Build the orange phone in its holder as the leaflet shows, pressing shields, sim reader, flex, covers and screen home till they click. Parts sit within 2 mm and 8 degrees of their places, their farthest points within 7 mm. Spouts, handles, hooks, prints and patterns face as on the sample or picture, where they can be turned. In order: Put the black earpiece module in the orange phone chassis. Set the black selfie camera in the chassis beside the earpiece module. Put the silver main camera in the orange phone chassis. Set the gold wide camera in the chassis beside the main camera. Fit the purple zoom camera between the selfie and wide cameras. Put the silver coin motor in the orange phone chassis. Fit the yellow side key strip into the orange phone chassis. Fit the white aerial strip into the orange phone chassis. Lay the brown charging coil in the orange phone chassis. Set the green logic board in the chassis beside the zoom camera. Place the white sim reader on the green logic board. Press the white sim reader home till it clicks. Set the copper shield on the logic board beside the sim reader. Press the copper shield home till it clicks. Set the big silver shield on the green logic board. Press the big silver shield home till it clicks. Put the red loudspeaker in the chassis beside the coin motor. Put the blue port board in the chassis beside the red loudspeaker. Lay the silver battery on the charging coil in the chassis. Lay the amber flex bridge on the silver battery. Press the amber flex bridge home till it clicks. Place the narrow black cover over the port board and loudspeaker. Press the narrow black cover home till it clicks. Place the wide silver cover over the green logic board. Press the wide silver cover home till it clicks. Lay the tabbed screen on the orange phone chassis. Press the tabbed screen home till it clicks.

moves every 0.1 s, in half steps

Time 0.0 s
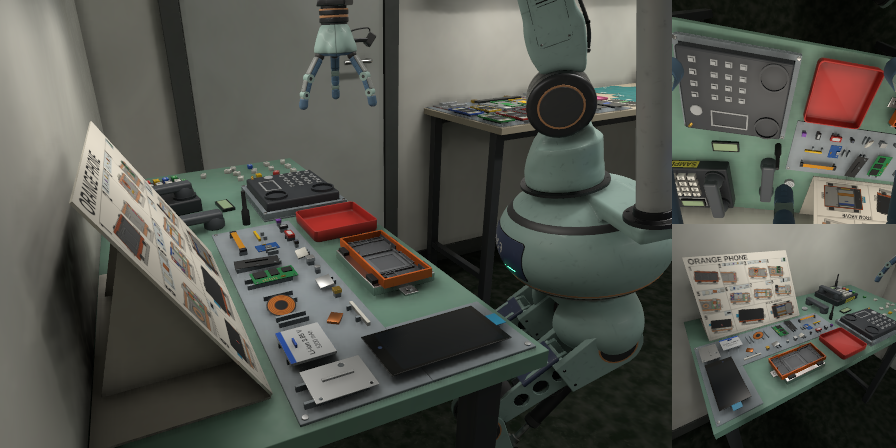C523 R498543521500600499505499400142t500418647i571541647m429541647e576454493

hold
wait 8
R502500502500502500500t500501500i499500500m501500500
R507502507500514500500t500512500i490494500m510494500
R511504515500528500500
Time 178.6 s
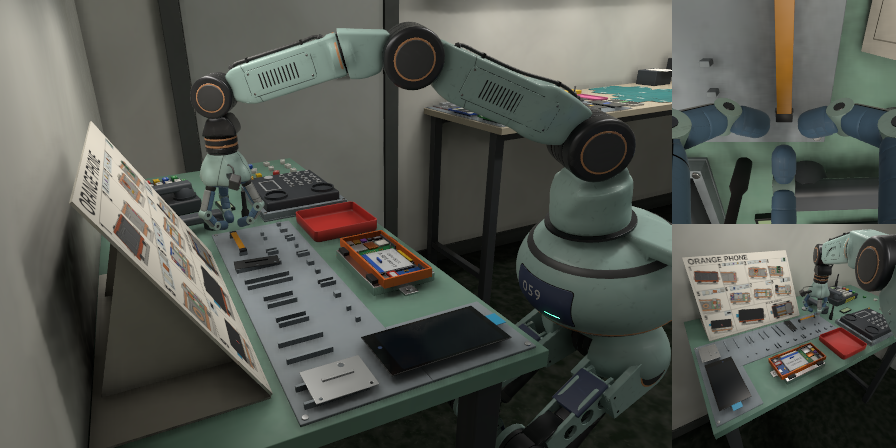C523 R445594474499600500401500512023t500481633i517510632m483510633e532520474

hold
hold
R500504500
R500510500
R500514500
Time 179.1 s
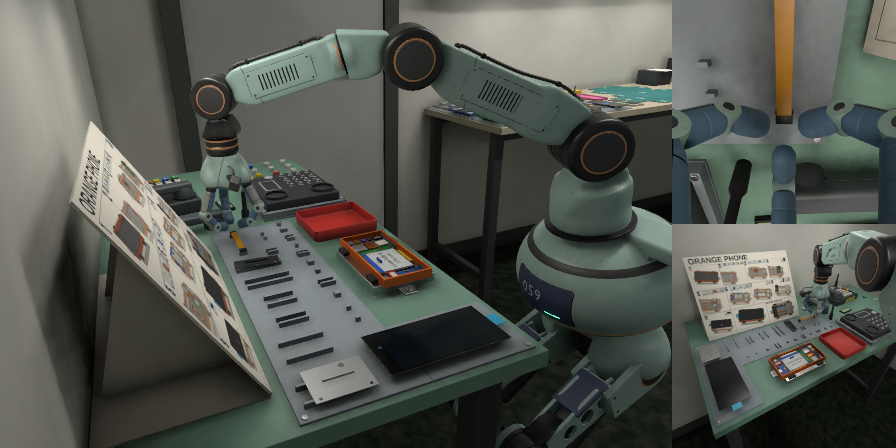C523 R445596474499600500401500512023t500481633i517510632m483510633e531520474

R500514500
R500512500
R501510498
hold
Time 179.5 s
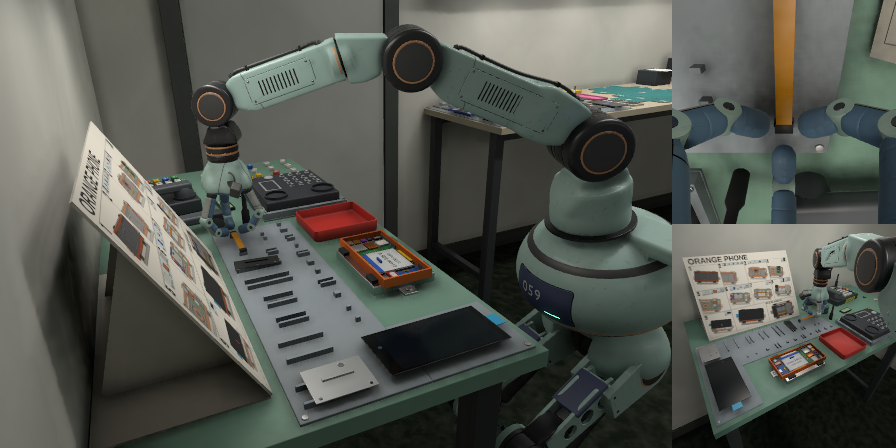C523 R445598474499600500401500512023t500481633i517510632m483510633e531521474

hold
hold
Rt500506500i496498501m505497500
hold
Rt500505500i496498500
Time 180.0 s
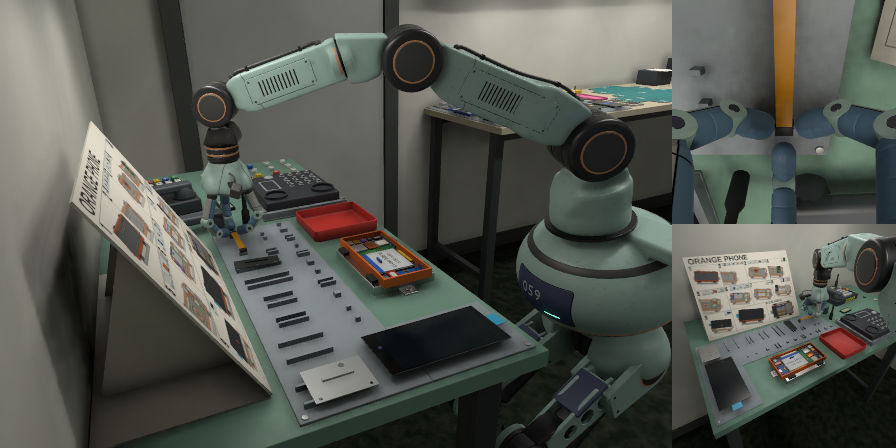C523 R445598474499600500401499512015t500485633i515508633m487508633e531521474

Rt500504500i495497500m505497500
Rt500504500i495497500m505497500
Rt500505500i495497500m505497500
Rt500499500i500500499m505497500
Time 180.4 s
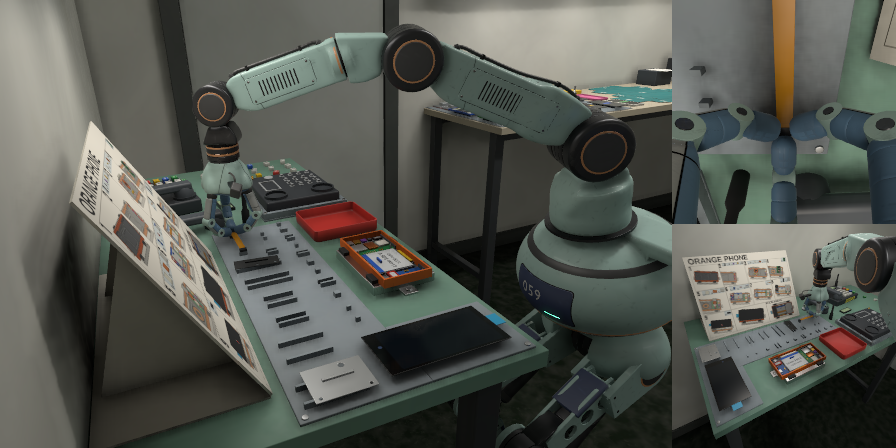C523 R445598474499600500401499512007t500488634i511507634m491505634e531521474

Rt500502498i497498497m502499498
Rt500504497i495497496m504498496
hold
Rt500504498
hold
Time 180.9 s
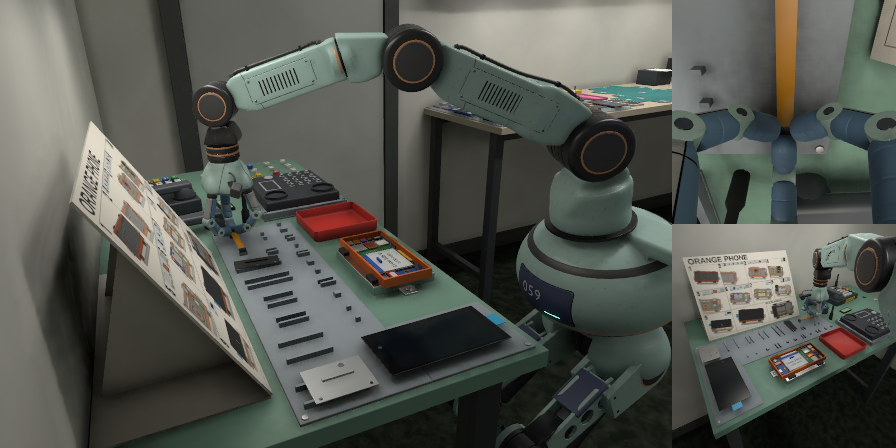C523 R445598474499600500401499512007t500488633i511507633m492505633e531521474

R500492500
R501472498
R519458493t500503498i496497498m503498497
R548460483
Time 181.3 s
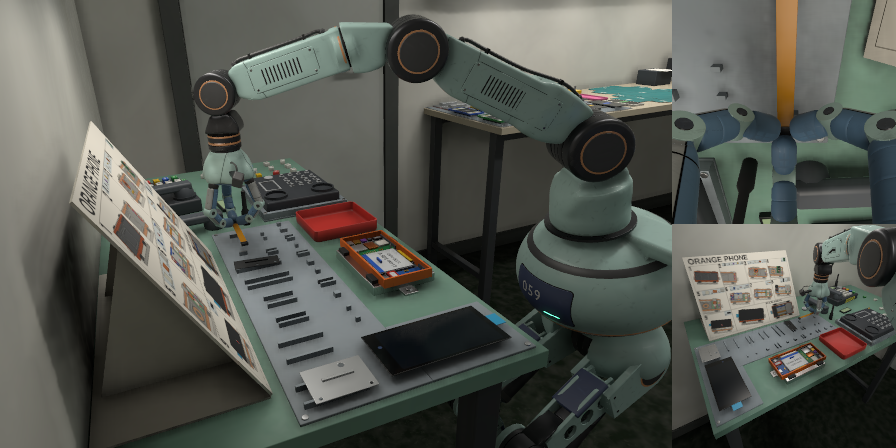C523 R448592472499600500401499512007t500488633i511507634m492505633e533517473

R572470471503500499500
R586486466
R589496465i496496497
R592498465500500500500m504498497
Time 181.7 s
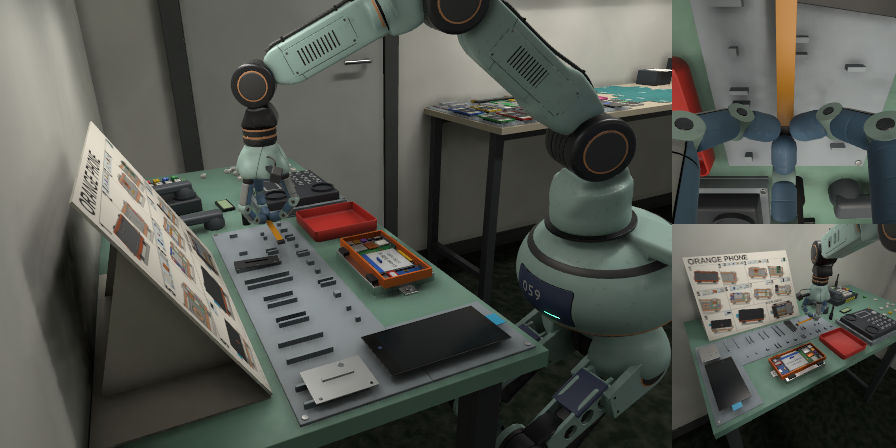C523 R467589465499600501401499512007t500488633i511507634m492505633e547499469

R595500464i495496496
R595500464502500501500
R593498463t500504497
R590498464
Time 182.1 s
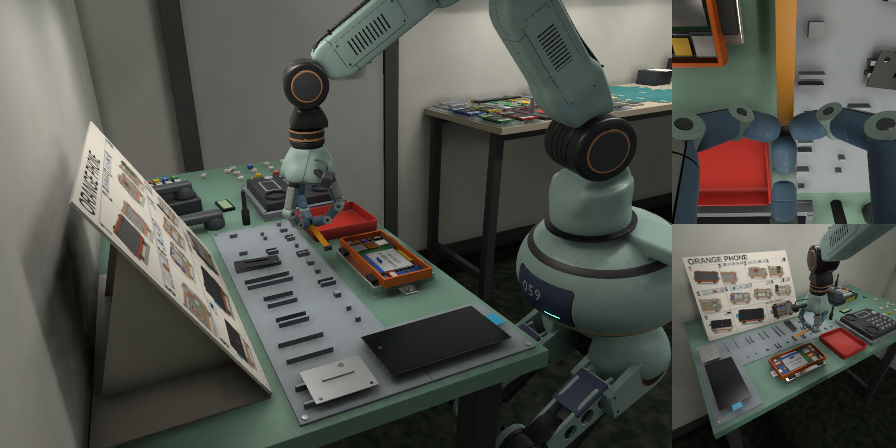C523 R487589457497600502401497512007t500488633i511507634m492505633e562486466

R592500465501500498500
R592500465
R589500465
R584500467501500498500
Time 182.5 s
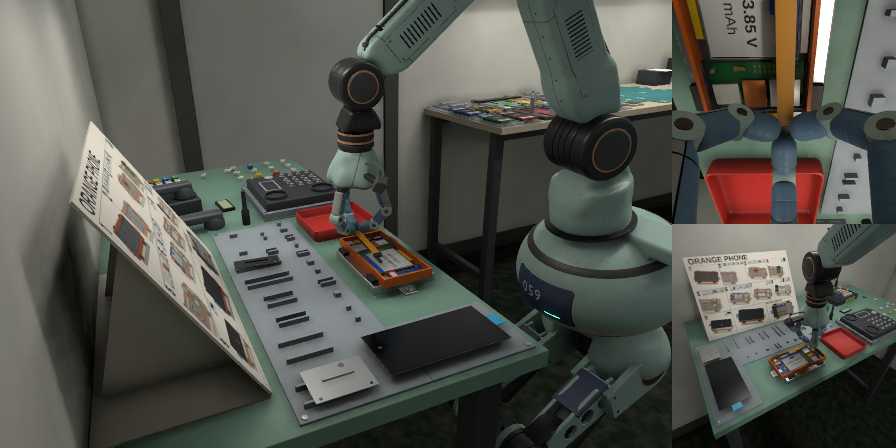C523 R507589449497600503401497512007t500488633i511507634m492505633e576478466

R568506473
R546516482500500500500
R522516490
R507508497
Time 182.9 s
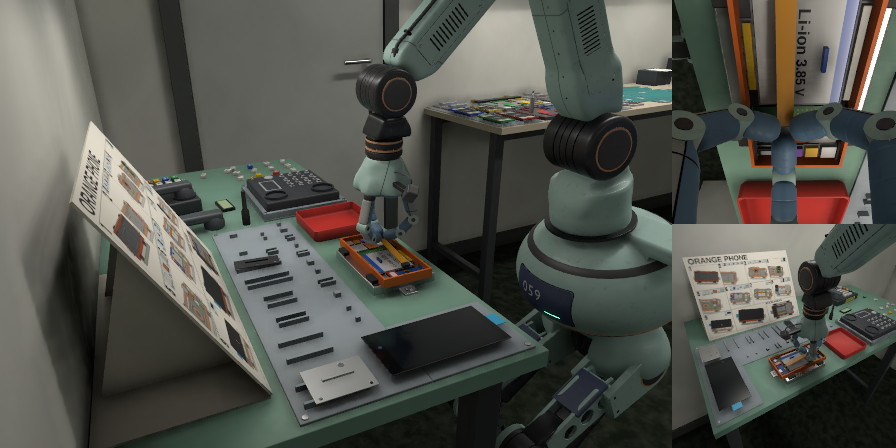C523 R516592446497600504401497512007t500488633i511507634m492505633e582475466

R500502500
R500500500
hold
R500502500498500499500
R499508502495500497500
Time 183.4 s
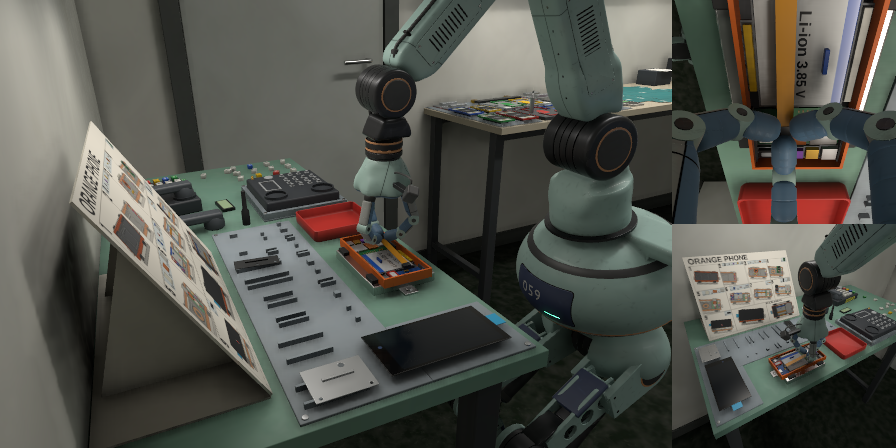C523 R516592446498600503401497512007t500488633i511507634m492505633e582476466

R499512502493500496500
R500512500491500495500
R500508500493500496500
hold
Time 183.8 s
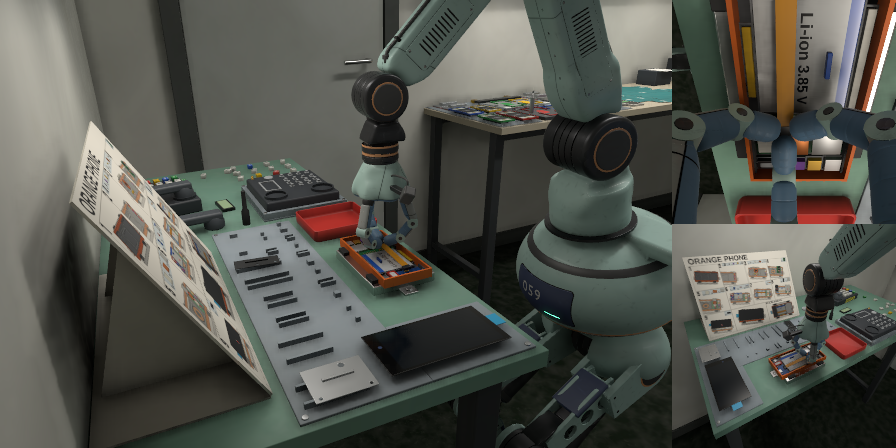C523 R516595446501600498401501512007t500488633i511507634m492505633e580476466

hold
hold
R501500498
hold
R501500498
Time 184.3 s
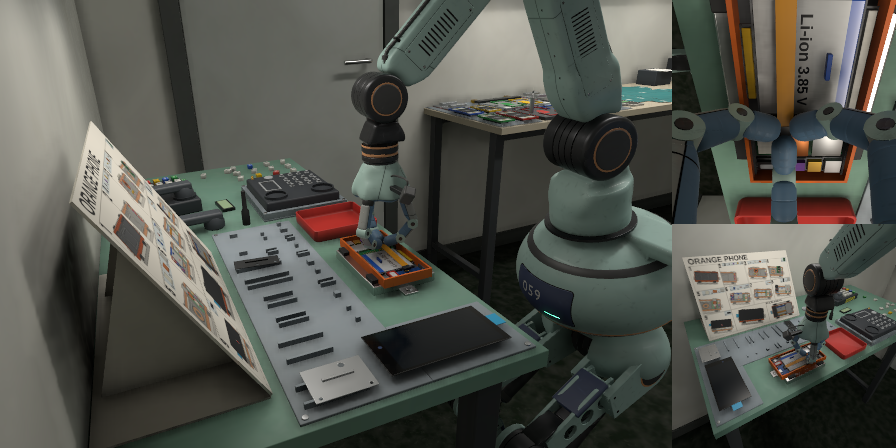C523 R516595445501600497401501512007t500488633i511507634m492505633e579476466

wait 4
R499500502
hold
hold
hold
R500502500
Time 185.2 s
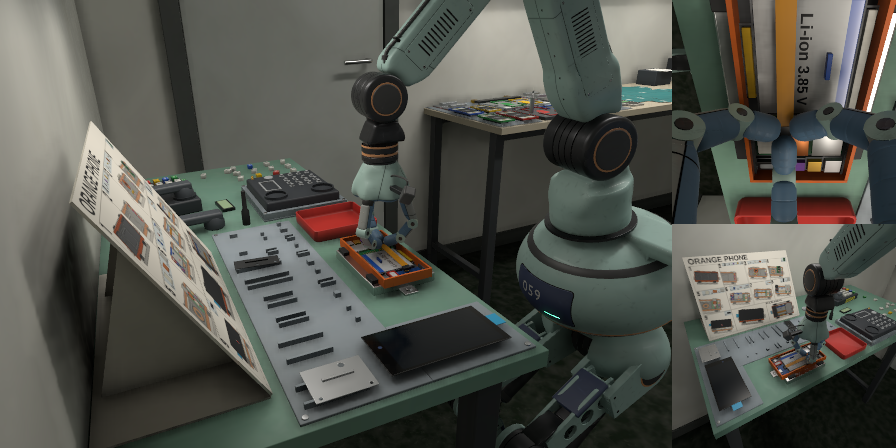C523 R516595446501600497401501512007t500488633i511507634m492505633e579476466

R500504500
R502504501
hold
R500500500
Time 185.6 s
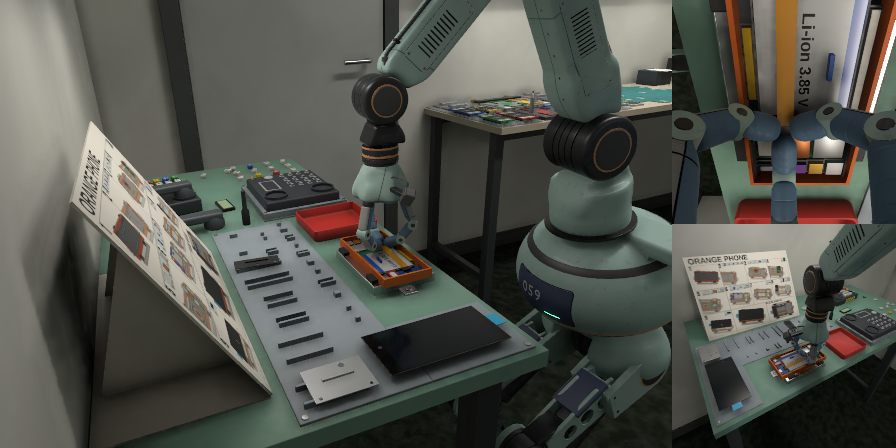C523 R516595446501600497401501512007t500488633i511507634m492505633e579477466

hold
Rm503497498
Rt500502499i498498499m501499499
Rt500501500i499500500m501500500
Rt500498500i502501500m498501500
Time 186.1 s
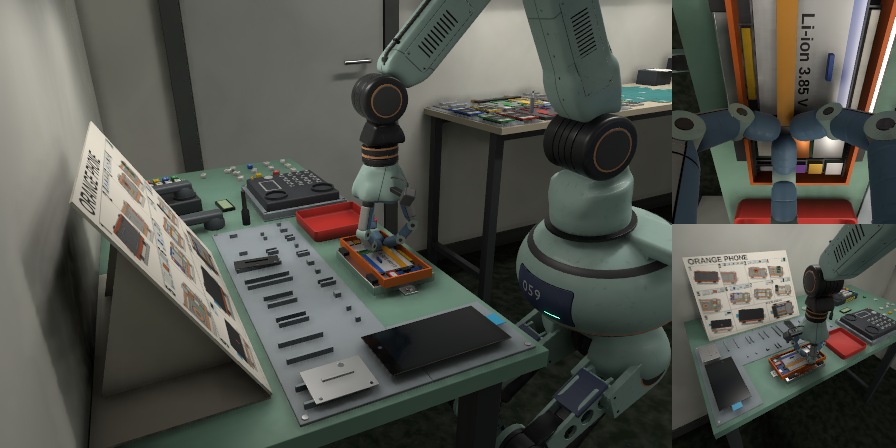C523 R516595446501600497401501512007t500488633i511507634m492505633e579477466

Rt500495500i504502500m496502500
Rt500491500i508504500m491505500
Ri505503499
Rt500496499
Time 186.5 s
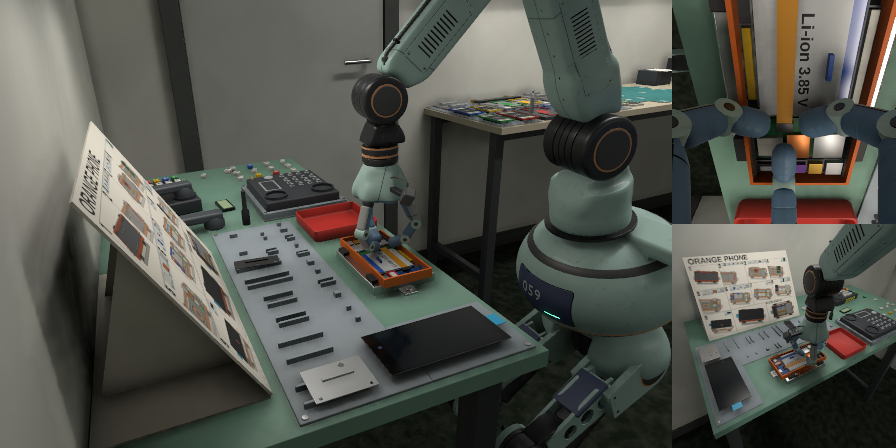C523 R516595446501600497401501512023t500480633i517510633m484509633e579477466

Ri501500499
hold
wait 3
R505496489500508500500t500505500i496498500m505497499
R509492477502518501500
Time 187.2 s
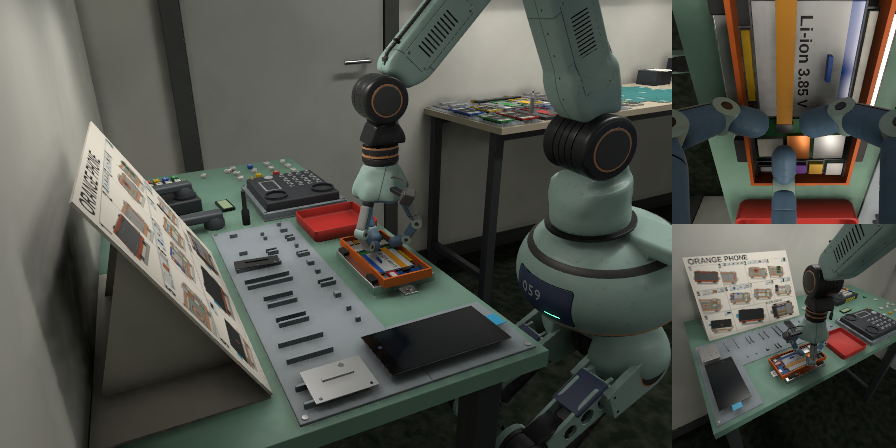C523 R517595445501600497401501514023t500481632i517510633m484509633e580476466

R514494466502522501500t500505500i496498500m505497500
R515498460502524501500t500504500i496497500m504498500
R513502463502526501500t500504500i496497500m504498500
R509506473502522501500t500504500i496497500m504497500
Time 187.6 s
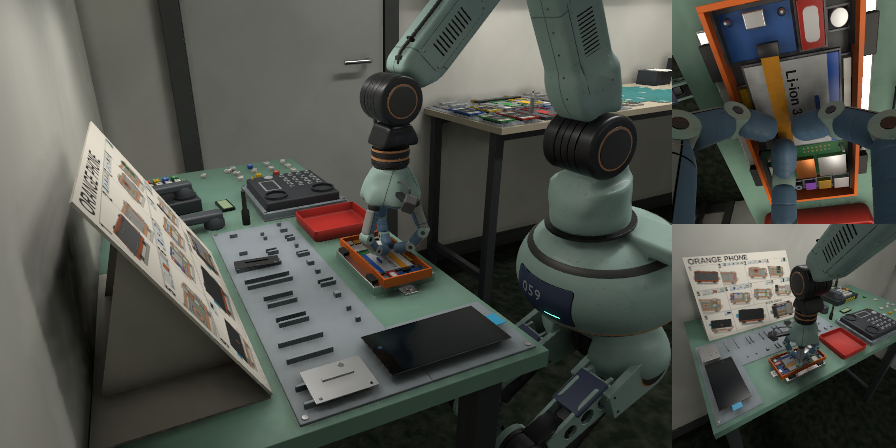C523 R520594437500600499405500532010t500487632i512507633m489506633e581476464

R506506487500512500500t500504500i495498500m504497500
Rt500504500i495498500m504497500
R500504500t500504500i495498500m505498500
R500508500t500505500i496497500
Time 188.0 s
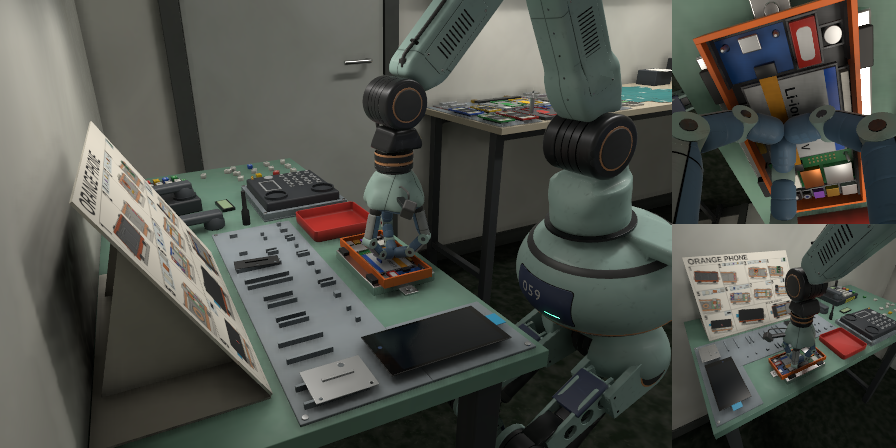C523 R520595435500600499407500537001t500491633i507504633m493504633e580477463

R500512500t500501499i498499498m502499498
R500512500t500503498i496497497m505497497
R500516500i495497497
R502518501
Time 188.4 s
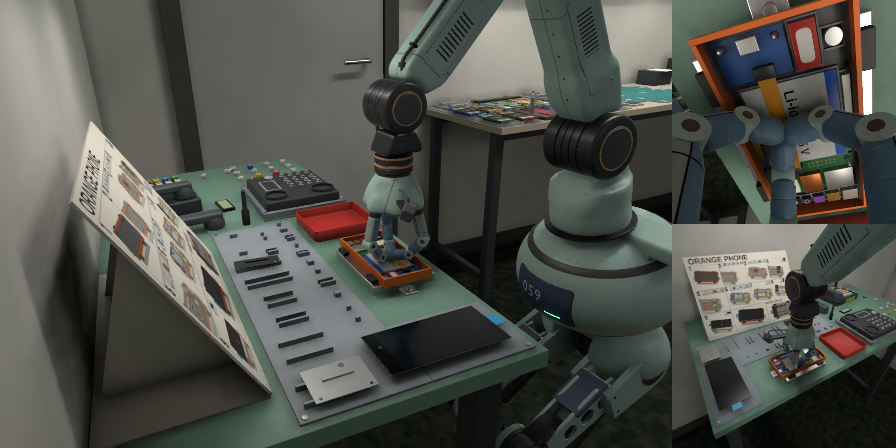C523 R520596435499600499407500537000t500492632i507504633m493503633e580477463

Rm505498498
R502518501501500498500
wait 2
R502506501
R502494501t500501500i497499499m503499499
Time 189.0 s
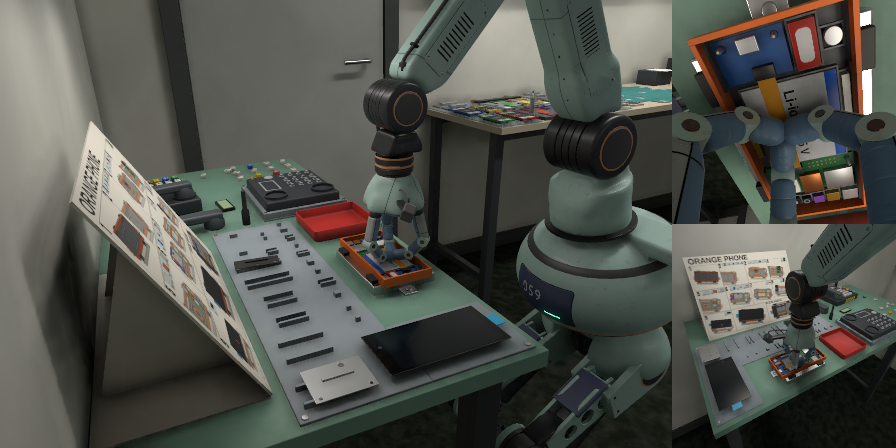C523 R520596435499600499407500537000t500493632i507504633m494503633e580477463

R499480502501496498500t500497500i501501499m498502499
R493470500500490500500t500493500i505503499m494504499
R480472502500480500500t500493500i506504500m494504500
R468480502500470500500
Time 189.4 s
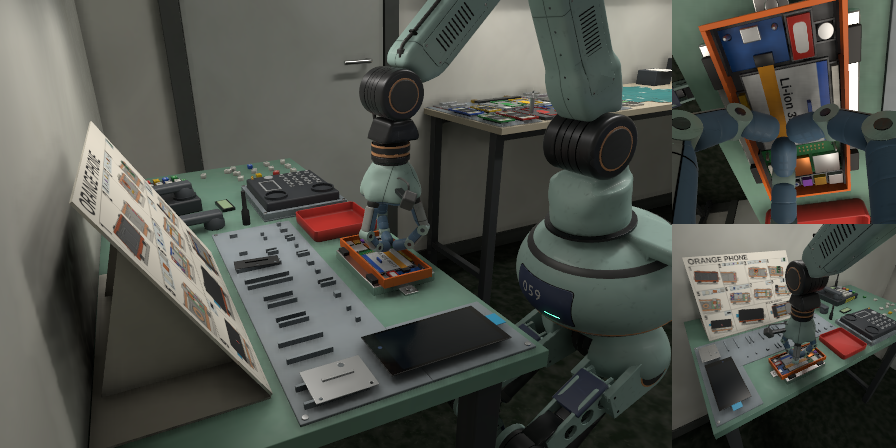C523 R518591436500600499404500529010t500486633i511506632m489506632e581476464

R460490504500466500500
R455496505500466500500m499501500
R450500505500466500500
R449500504500466500500
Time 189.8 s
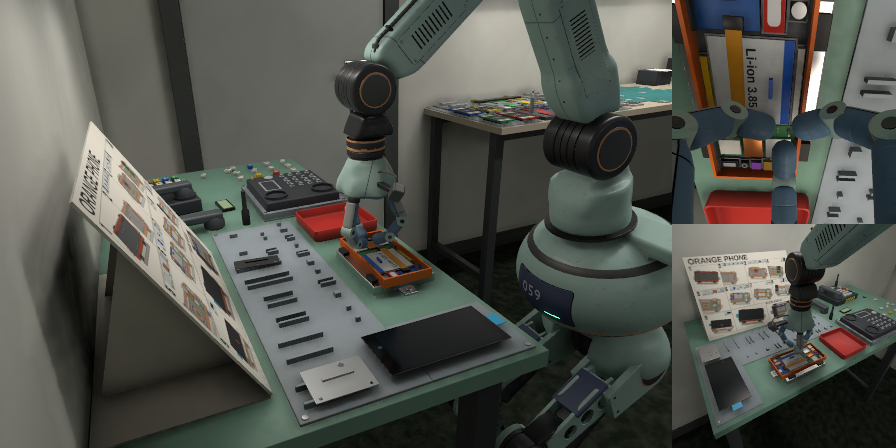C523 R508590436500600499400500503014t500485633i513508633m487508633e576479463

R449500504502466501500
R450502505502466501500
R450502505500466500500
R450500505500466500500
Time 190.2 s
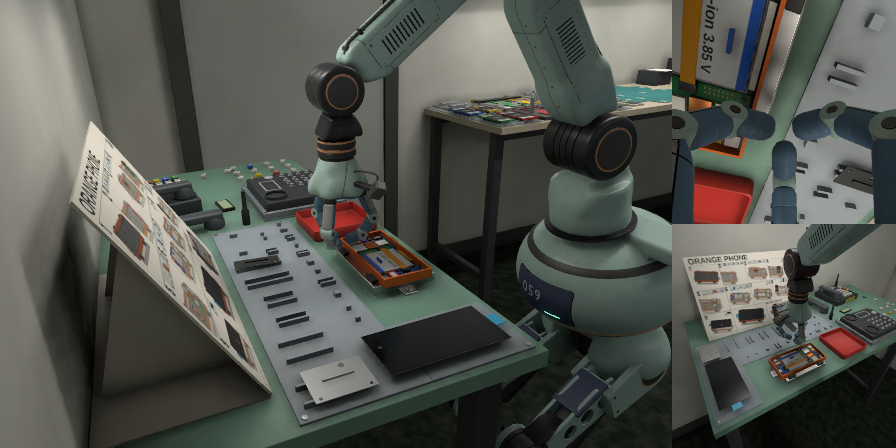C523 R497590437500600500403500477015t500484633i513508633m487508633e568483461

R449500504500466500500
R450500505500466500500
R450500505501466503500
R451500503501466503500
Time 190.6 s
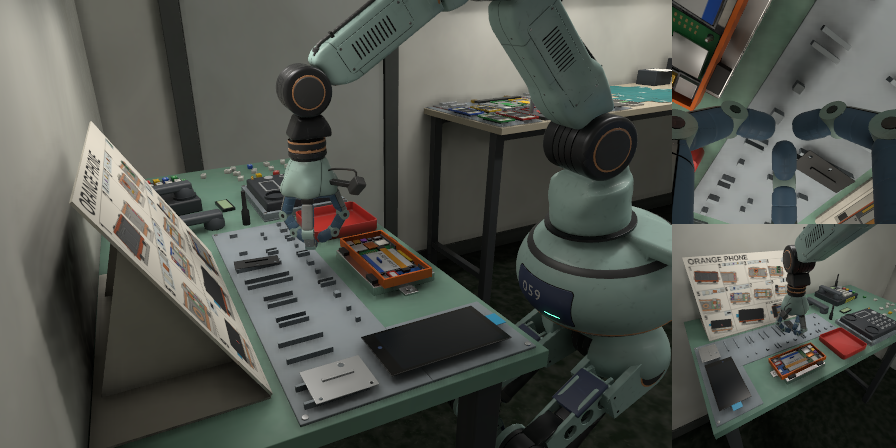C523 R486590439500600500412500453015t500484633i513508633m487508633e561488460

R450500502500466500500
R450502505500468500500
R450502505500468500500
R450500505500466500500
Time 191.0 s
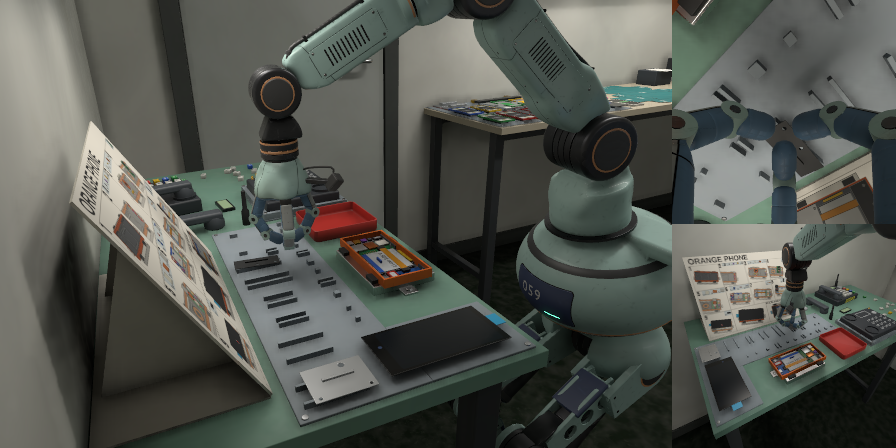C523 R476590439500600500425500434015t500484633i513508633m487508633e553495460

R449500504500466500500
R449502504499466502500
R453504504499466502500
R457504504502466501500
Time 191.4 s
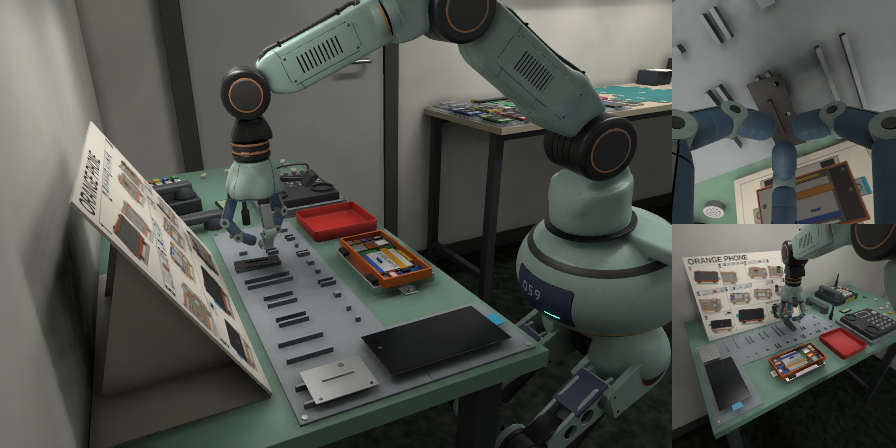C523 R465590440500600499445500416015t500484633i513508633m487508633e545503459

R466510502502468501500
R471518501500468500500
R483520501499472502500
R495520501499478502500
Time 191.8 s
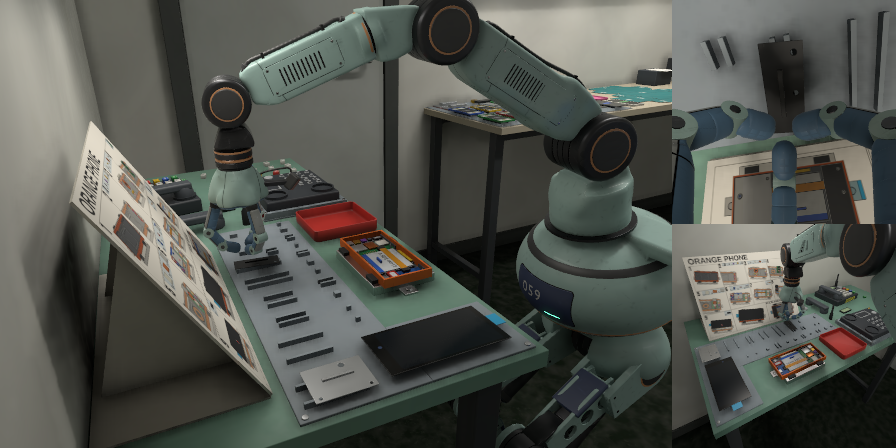C523 R458593441500600500468500405015t500484633i513508633m487508633e540510459

R500512500500488500500
R500506500500496500500
hold
hold
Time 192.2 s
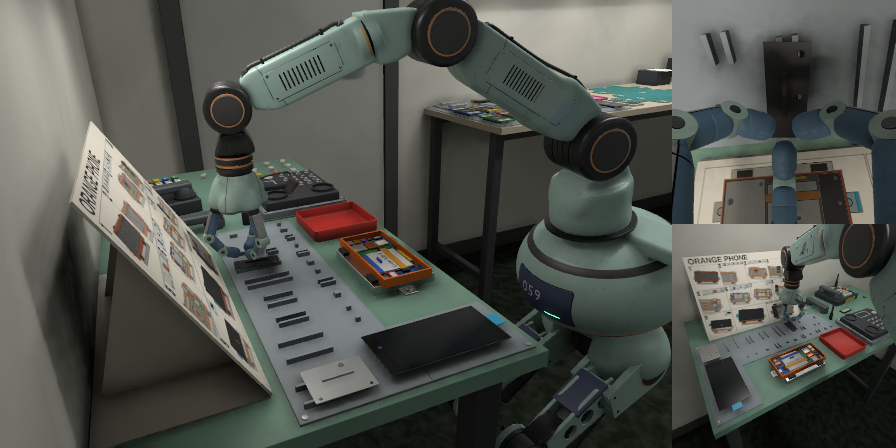C523 R458595441500600499475499403015t500484633i513508633m487508633e540510459

R500504500
R500508500
R501514498
R501516498
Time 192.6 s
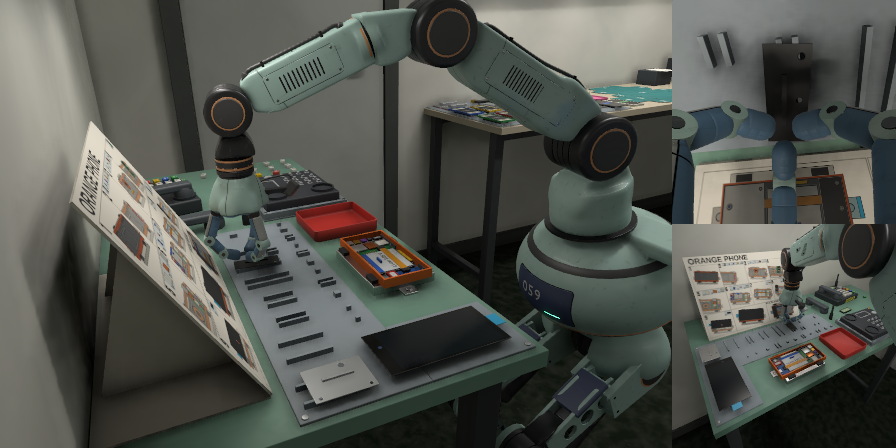C523 R458596441500600499475499403015t500484633i513508633m487508633e539511459

R500514500
R500510500500498500500
hold
hold
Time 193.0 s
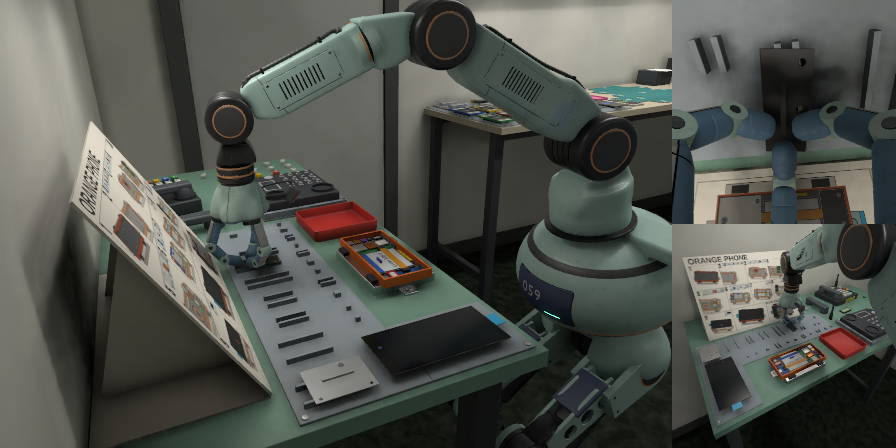C523 R458599441500600500476499403014t500484633i513508633m487508633e539511459

hold
Rt500505500i496497500m504497500
hold
Rt500505500i495497500m505497500
Rt500499500i495497500m505497500
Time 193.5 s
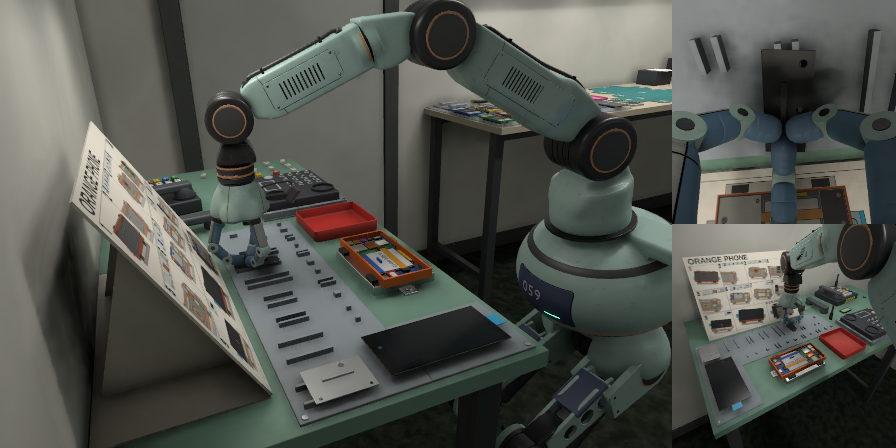C523 R458599441500600499476499403004t500489633i509505633m491505633e539511459

Rt500499500i495497500m505497500
Rt500501499i499499499m501500499
Rt500504498i497499497m503499497
Ri497499496
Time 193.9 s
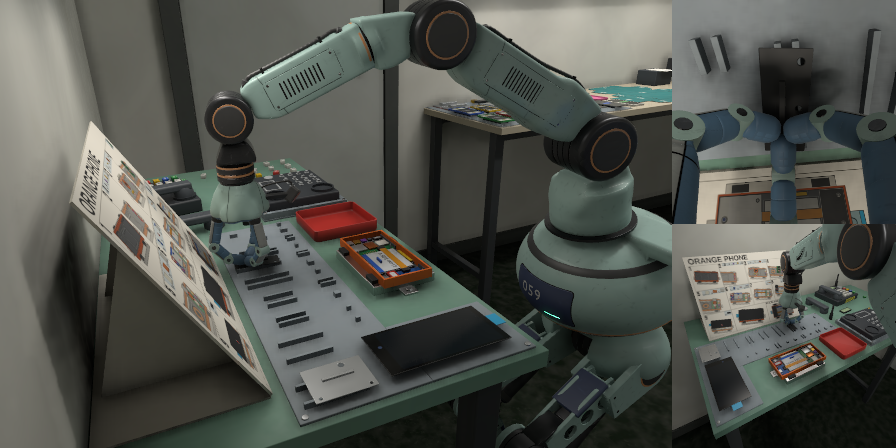C523 R458599441500600499476499403003t500489633i508504633m493504633e539511459

Rt500504498i496498496
Ri496497497
R500490500t500503499i497497498m502499499
R503472499
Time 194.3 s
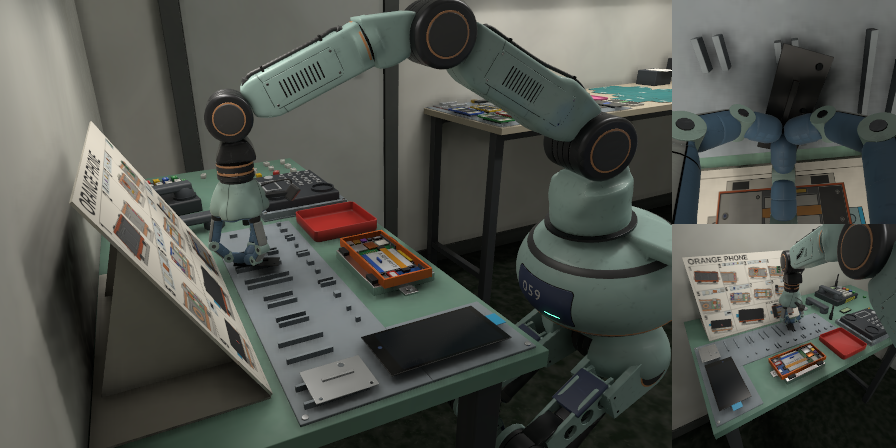C523 R458597441500600500476500403002t500489633i507505633m493504632e539511459

R519458495
R544456485499498502500
R568468476498496503500
R585486472499494502500
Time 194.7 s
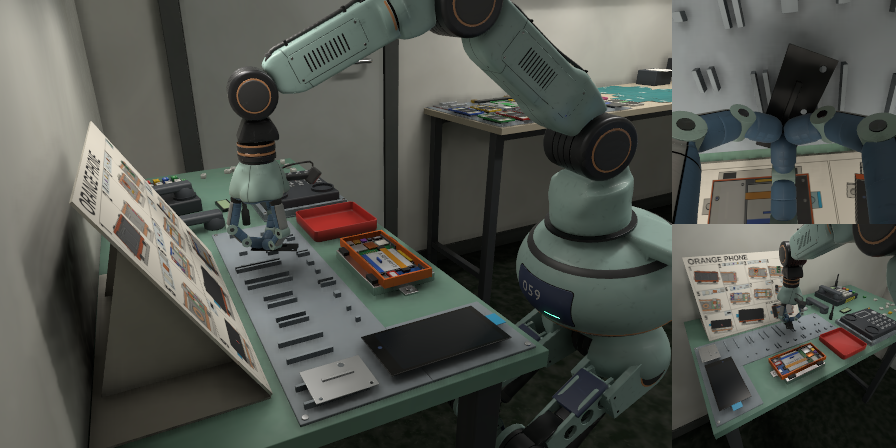C523 R469589437498600499478498402002t500489633i507505633m493504632e548500459

R590496471499494502500
R591498469499496502500m502499498
R591498469499496502500t500503497i497497497m503499498
R590500471499494502500
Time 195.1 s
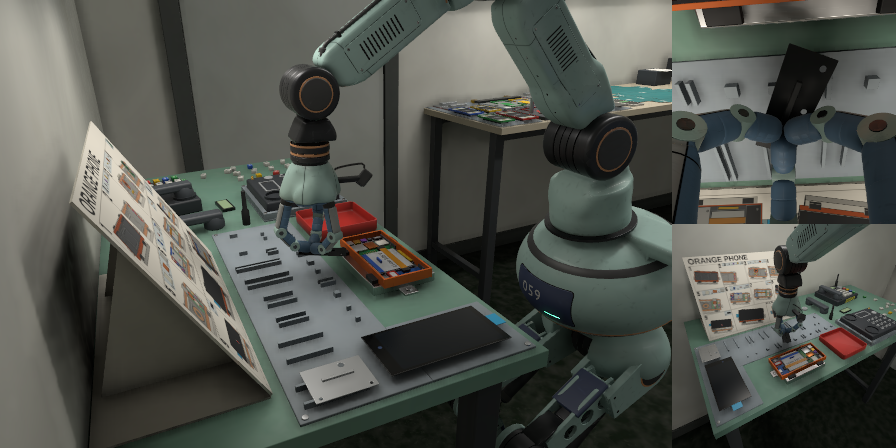C523 R490589430496600498482497402002t500489633i507505633m493504632e562487458

R590500471499494502500
R591500469499496502500
R590500471499496502500
R584500474499496502500
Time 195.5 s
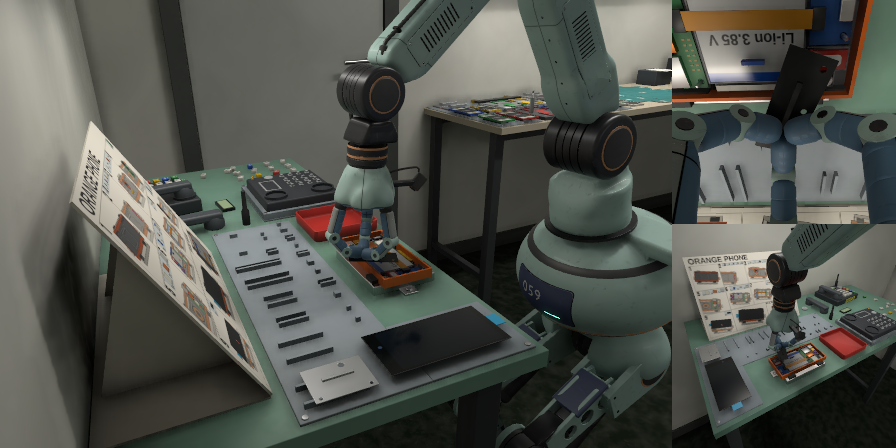C523 R509590424493600497485496401002t500489633i507505633m493504632e575479460

R570504477499496502500t500503498i498497498
R545512483497496501500i499497499
R522514490497496501500m503500498
R509508496i498497498
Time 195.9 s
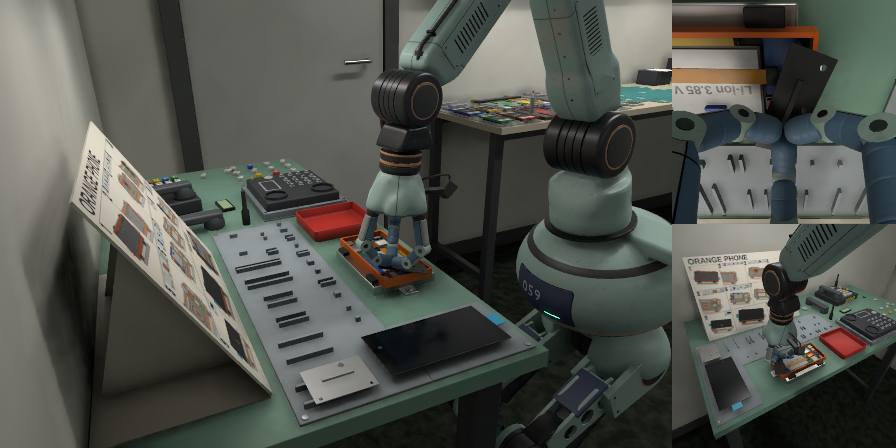C523 R518592420492600496488495401002t500490633i508505633m494504632e581477461

Rm502499499
hold
hold
hold
